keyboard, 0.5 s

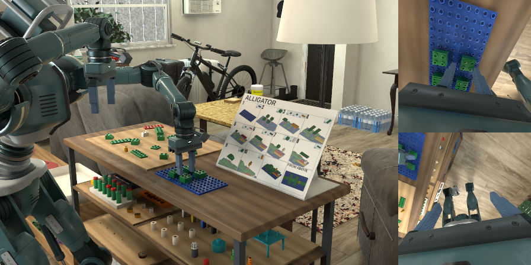R -274 263 1241, 0 100 0, -18 0 -98, 110. L -53 544 1455, 0 100 0, -78 0 -63, 40. Base. Camera 590, 0 27 96, 100 1 0

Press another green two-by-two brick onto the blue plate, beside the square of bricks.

L> d6 r17 w103 q8 z7
